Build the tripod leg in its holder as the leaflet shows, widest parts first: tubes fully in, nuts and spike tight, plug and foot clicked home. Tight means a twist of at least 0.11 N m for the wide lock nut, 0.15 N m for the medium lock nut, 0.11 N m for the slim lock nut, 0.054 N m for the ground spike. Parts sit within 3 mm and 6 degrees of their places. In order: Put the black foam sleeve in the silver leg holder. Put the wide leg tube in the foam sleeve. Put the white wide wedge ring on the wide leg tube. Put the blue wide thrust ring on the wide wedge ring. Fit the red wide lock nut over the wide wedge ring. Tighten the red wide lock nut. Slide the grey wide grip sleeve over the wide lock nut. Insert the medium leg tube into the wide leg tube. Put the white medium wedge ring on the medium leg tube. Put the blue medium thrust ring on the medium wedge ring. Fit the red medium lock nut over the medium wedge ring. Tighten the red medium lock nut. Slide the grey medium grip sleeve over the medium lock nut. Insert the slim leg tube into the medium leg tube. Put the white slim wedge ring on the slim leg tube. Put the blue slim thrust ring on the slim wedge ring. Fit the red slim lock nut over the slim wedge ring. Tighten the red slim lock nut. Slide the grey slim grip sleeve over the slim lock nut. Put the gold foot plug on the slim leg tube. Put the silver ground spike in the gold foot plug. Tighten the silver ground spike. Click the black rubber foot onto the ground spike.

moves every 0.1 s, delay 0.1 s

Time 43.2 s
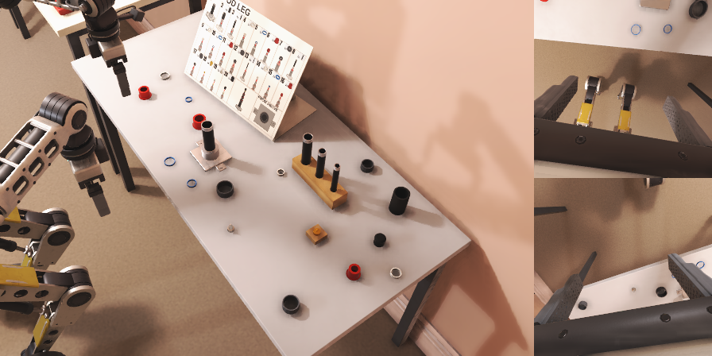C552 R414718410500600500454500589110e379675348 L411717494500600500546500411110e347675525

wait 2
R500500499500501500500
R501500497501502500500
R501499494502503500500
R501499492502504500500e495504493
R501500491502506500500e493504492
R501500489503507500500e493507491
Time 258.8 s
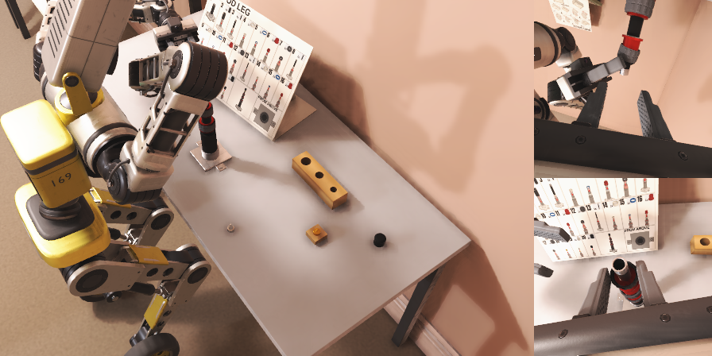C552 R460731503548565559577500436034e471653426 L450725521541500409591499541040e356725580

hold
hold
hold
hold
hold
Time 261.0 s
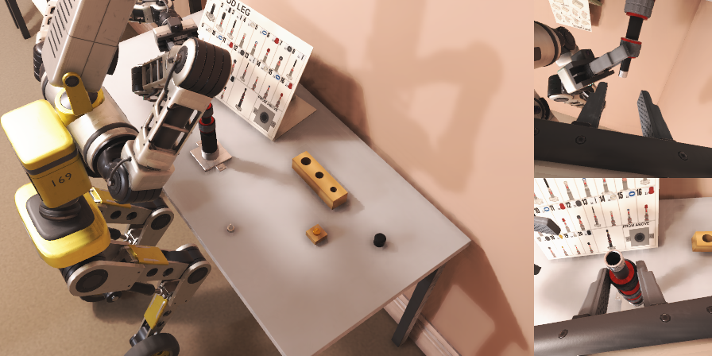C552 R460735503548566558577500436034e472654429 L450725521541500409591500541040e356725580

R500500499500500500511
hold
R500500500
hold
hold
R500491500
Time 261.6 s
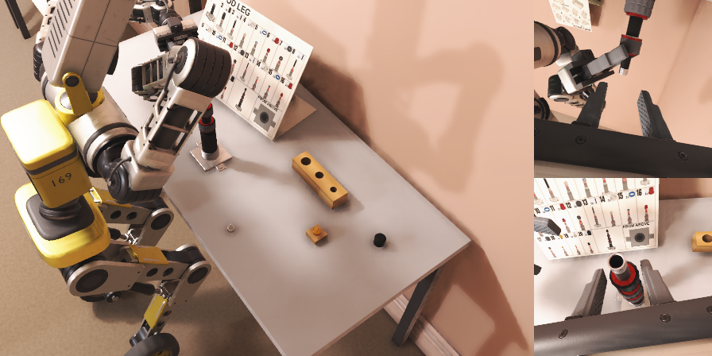C552 R460735503548566558577500436045e472654429 L450725521541500409591500541040e356725580

R500478500
R500467500e503499476
R500464500e508503477
R507470503
R515479507498500501500
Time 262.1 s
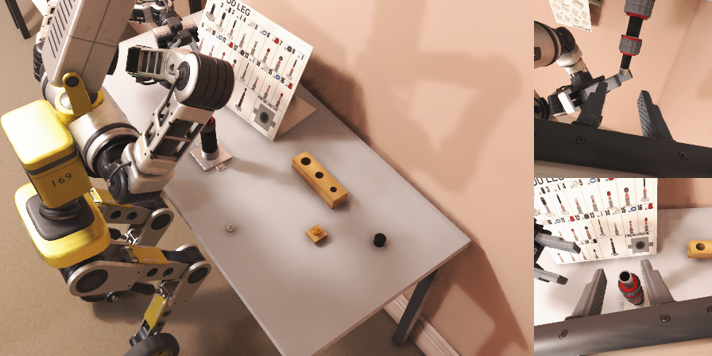C552 R460721503548566558577500436045e473654420 L450725521541500409591500541040e356725580

R530487514497500503500
R545492520496500504500
R555497521495500505500e523519501
R558501519494500505500e521519503
R558505515494500505500e520520505
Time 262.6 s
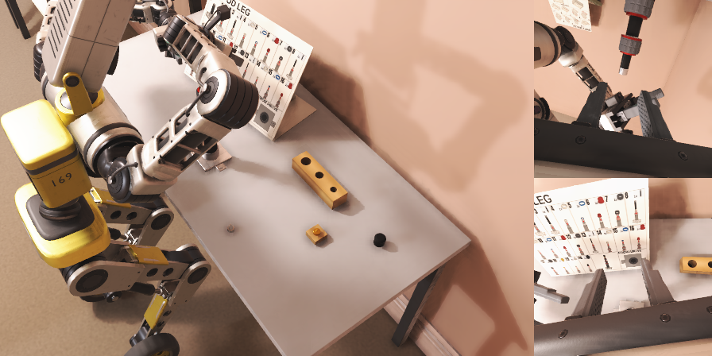C552 R482716512543574552577500436045e483662417 L450725521541500409591499541040e356725580

R560508511494500505500
R560510506493500505500
R560513501493500505471
R558516492493500505500
R556519483493500506500
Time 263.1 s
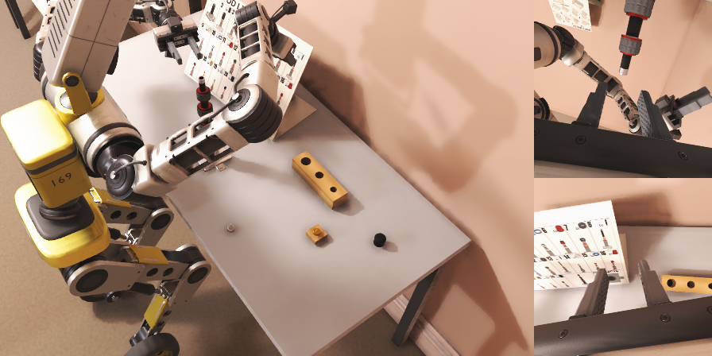C552 R514721516535584542577500436024e494673420 L450725521541500409591500541040e356725580

R550522473493500506500
R543525464493500505500
R533527456493500505500e507514478
R523528450493500506500
R515528445492500506500
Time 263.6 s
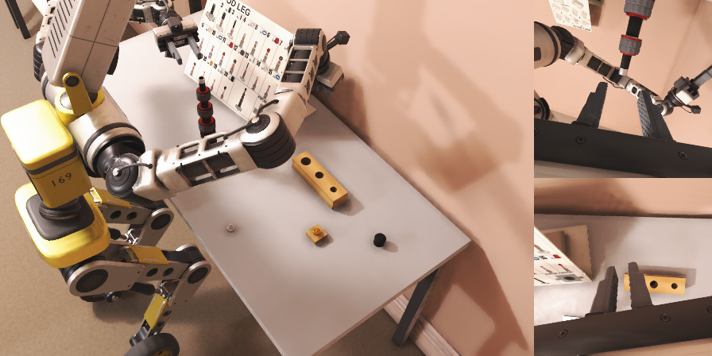C552 R538735497525592530577500436016e500684414 L450725521541500409591500541040e356725580

R508529443492500506500
R502529443493500506500
R498530444493499506500
R494531445492497506500
R491532445492496506500
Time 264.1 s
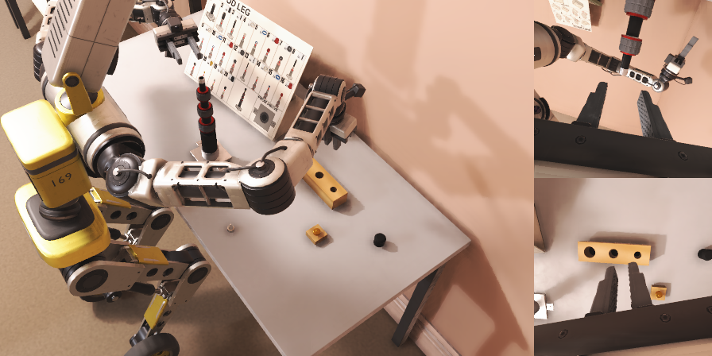C552 R540751466513598517578500437016e500693395 L450725521541500409591500541040e356725580

R488534447493496505500
R487538450493496505500
R487543455493496505500
R488547461493496505500e492524480
R491545473495497503500e497522490
